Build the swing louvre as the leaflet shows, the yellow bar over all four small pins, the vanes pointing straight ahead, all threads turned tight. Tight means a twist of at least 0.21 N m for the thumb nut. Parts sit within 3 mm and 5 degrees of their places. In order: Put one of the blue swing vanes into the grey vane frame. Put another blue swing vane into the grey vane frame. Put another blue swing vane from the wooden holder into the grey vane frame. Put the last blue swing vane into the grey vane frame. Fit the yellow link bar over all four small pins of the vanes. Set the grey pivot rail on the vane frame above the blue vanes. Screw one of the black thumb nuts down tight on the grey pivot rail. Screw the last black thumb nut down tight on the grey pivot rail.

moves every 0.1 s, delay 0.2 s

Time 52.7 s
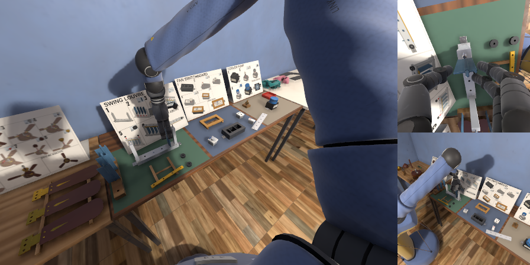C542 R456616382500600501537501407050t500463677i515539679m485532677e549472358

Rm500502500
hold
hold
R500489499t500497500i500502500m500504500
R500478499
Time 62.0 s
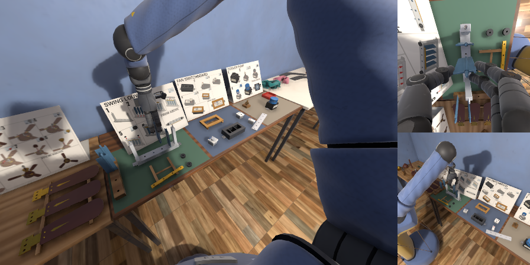C542 R446603376499600500543500410036t500469676i515533679m485523676e544466353

R500504498
hold
R499499499500500500500
hold
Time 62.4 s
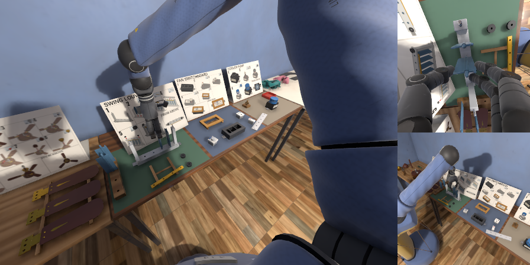C542 R446610376499600501536501407036t500469676i515533679m485523676e543470356

hold
hold
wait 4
R500501499
R500503498
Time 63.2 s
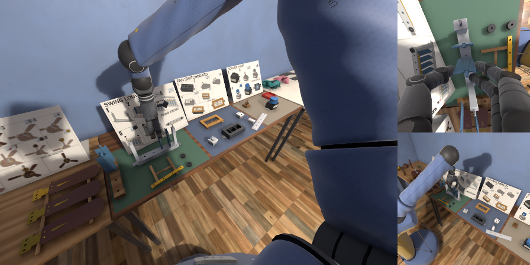C542 R446610376499600501536501407036t500469676i515533679m485523676e543470356

R499503498
R499503499
R499503499
R500504499
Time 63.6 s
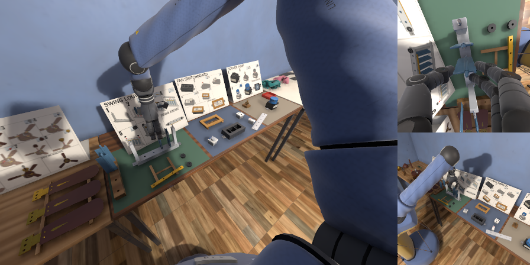C542 R446612376499600501536501407036t500469676i515533679m485523676e543471357

hold
hold
R499499498
hold
